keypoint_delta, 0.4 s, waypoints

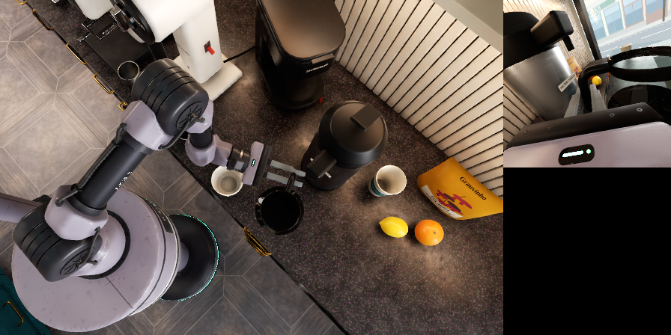R 126 906 207, 95 17 -27, -30 16 -94, 17. Camera 1083, 0 97 25, 100 0 0

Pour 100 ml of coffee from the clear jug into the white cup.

R457466556501488516515493549
